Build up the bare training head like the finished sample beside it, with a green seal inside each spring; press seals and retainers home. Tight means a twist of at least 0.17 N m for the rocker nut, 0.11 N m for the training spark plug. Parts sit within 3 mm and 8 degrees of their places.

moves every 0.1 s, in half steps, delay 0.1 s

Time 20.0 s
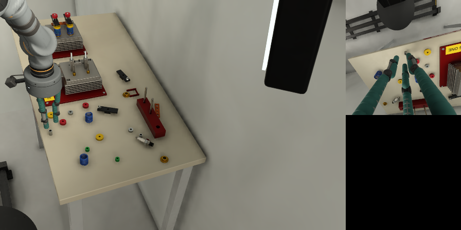C545 R433723452500600499419500558028e419599423

R500524506502498499500
hold
hold
hold
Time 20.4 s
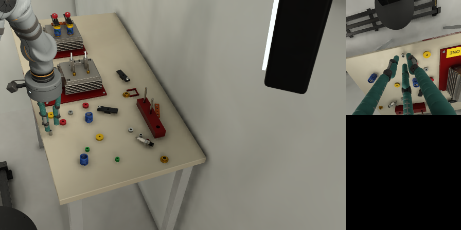C545 R433726452500600500418500558028e420601426

R501520497
R503540497
R502544499
R500534500
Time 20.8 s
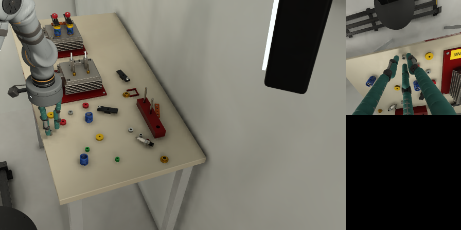C545 R433731452500600500418500557028e421603429

R500518500
hold
hold
R500500500500500500473
hold
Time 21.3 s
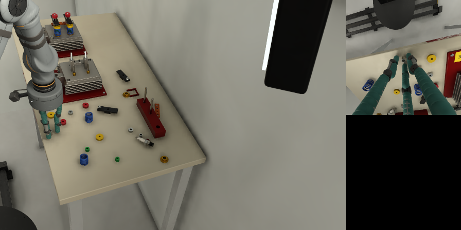C545 R433735452500600500418500558028e423606432

hold
hold
hold
hold
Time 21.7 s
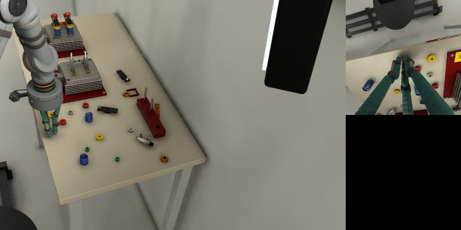C545 R433735452500600500418500558011e423606432

hold
hold
hold
hold
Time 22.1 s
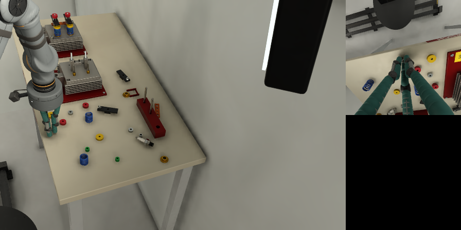C545 R433735452500600500418500558010e423606432

R500494500
R501480502
R501464508
R502452527
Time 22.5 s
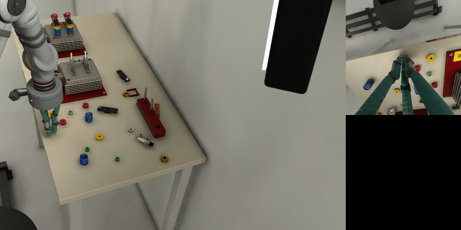C545 R433732452500600500418500558010e421604430

R503448551
R506450575
R509456591e502502532
R510464600e504512543
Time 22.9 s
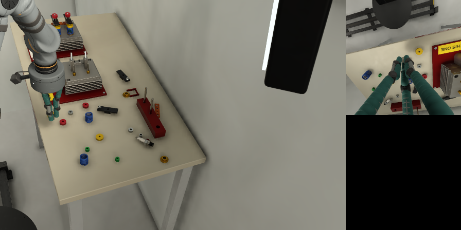C545 R434721465500600500418500558010e421601432

R509470602
R507476603
R509480604
R508486596
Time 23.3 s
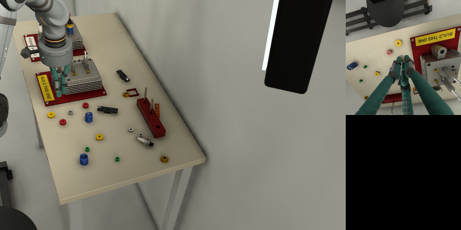C545 R436715486500600499418500558010e423604445

R507494581
R506502562
R505506545
R503508525
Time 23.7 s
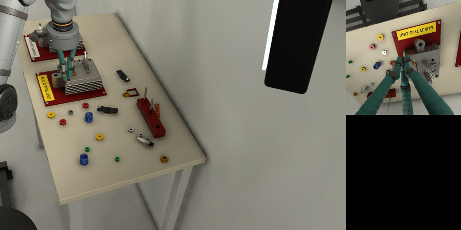C545 R438714501500600499418500558010e424608454

R501510508
hold
hold
hold
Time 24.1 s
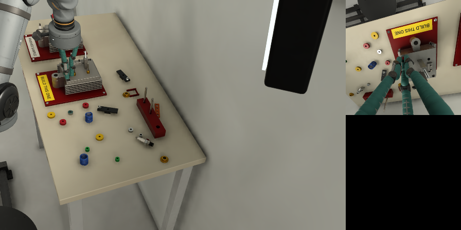C545 R438715504500600500418500558010e425609457

hold
R500504500
R500508500
R502510499
R502510499
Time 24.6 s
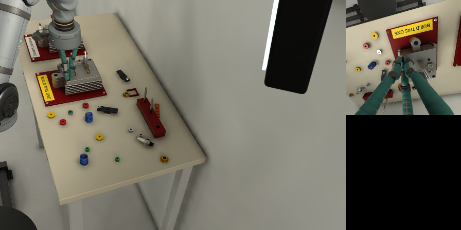C545 R438716504500600500418500558010e425609457

R500508500
R496504501
R496504501
R498506501
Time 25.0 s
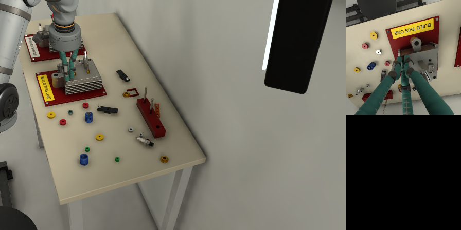C545 R438718505500600500418500558010e425610458

R502510499
R502514499
R502516499
R500518500
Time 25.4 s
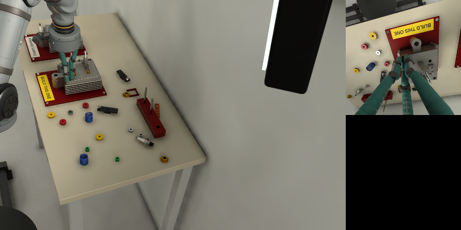C545 R438718505500600500418500557010e425611458

R500522500
R500522500
R501498502
hold
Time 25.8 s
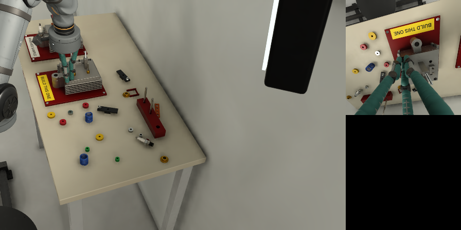C545 R438719505501600500418500558010e425611459

hold
hold
hold
hold
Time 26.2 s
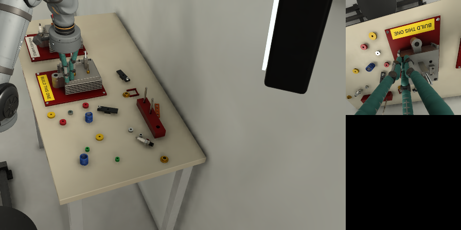C545 R438719505500600500418500558010e425611459

R500498500500500500510
R500498500500500500509
hold
hold
R503494497
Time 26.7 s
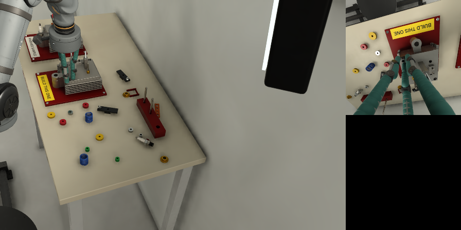C545 R438719505500600500418500557019e425611459

R507476495
R520464486500496500526
R544470470500490500500
R569482451500484500500
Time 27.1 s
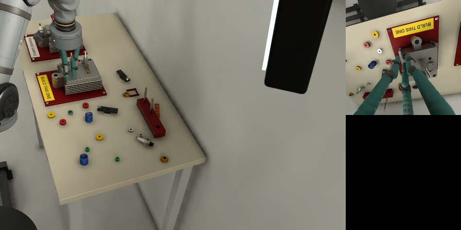C545 R441714503500600500417500556023e427608454

R584492441500480500500
R590498438500476500500
R591502438500476500500
R591504438500476500500
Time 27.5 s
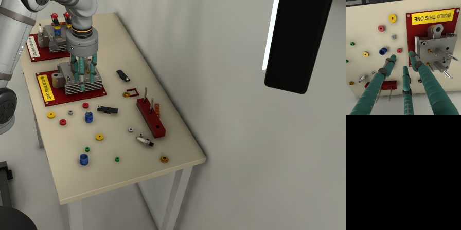C545 R456712492500600500410500544045e433607447

R591508438499476498500
R591510438499478498500
R591512438499478498500
R591514438499476498500
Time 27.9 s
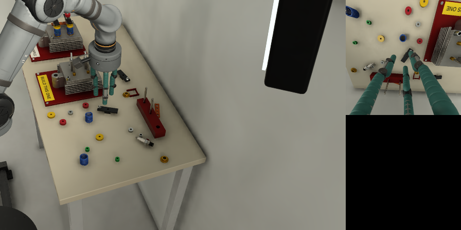C545 R478714476499600500404499526045e445610439

R589518437499476498500
R590522438499476498500
R590526438499476498500e552538473
R585528442499478498500e550542474
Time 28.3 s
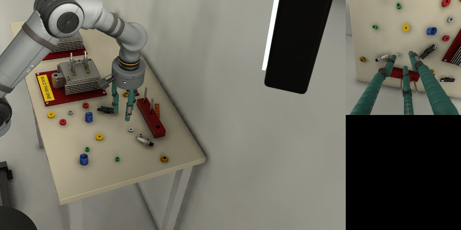C545 R497718463499600500400499509045e457616433

R574532449499480498500
R559534459499484498500
R541536473499488498500
R525532486499492498500
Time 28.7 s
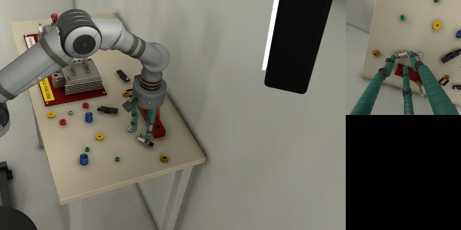C545 R512725452499600500400499495045e466625430

R510518494
R502504499
hold
hold
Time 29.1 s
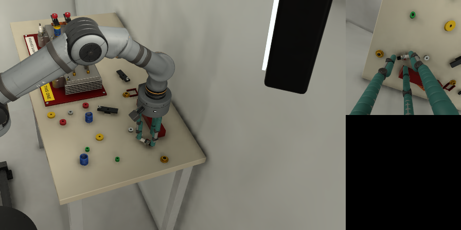C545 R514729451499600500400499493045e467626430

R496516501
R493534503502498499500
R494538502
R497530499
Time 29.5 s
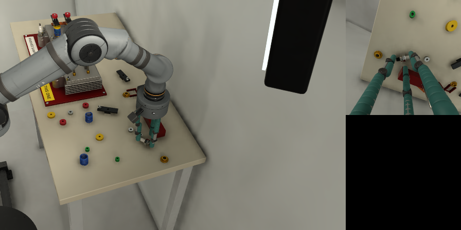C545 R513733451500600500400500492045e468628430

R500518500
hold
R500500500
R500498500500500500477
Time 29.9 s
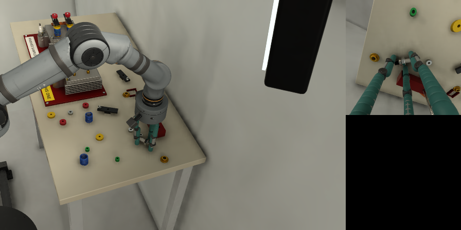C545 R513736451500600500400500492045e468630430

hold
hold
hold
hold
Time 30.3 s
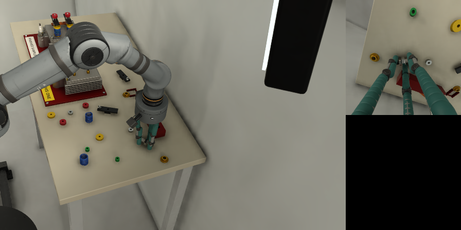C545 R513736451500600500400500492029e468629430

hold
hold
hold
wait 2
R499496496
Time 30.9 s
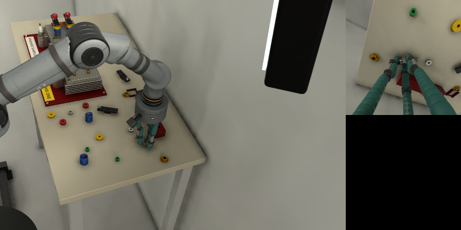C545 R513736451500600500400500492027e468630430

R494494485
R487492473
R486500471500502500500
R488506477
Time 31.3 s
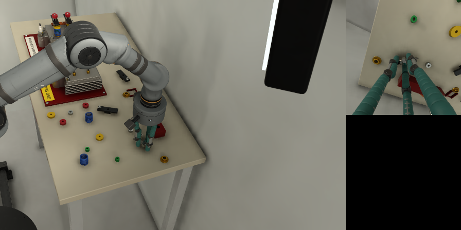C545 R511735446500600500400500492027e467627427

R493508488
hold
hold
hold
R500500500500500500512
